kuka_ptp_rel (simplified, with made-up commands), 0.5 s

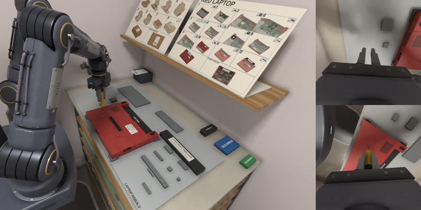R joints -54 39 -9 92 -9 64 -73, 365 90 153, 1 0 -100, 83 55 0, 16. L joints -32 27 -57 105 5 52 -22, 420 323 103, 0 0 -100, 0 -100 0, 15. Torso joints 457. Base. Camera 134 -632 620, 53 64 -55, 81 -58 10

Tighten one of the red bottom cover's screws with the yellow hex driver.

R: PTP_REL {A1 10.49, A2 -0.46, A3 14.76, A4 0.55, A5 -9.23, A6 1.41, A7 -56.71}
R: GRIP(0.1)
L: PTP_REL {A1 0.06, A2 0.06, A3 0.04, A4 0.03, A5 0.05, A6 -0.09, A7 -0.03}
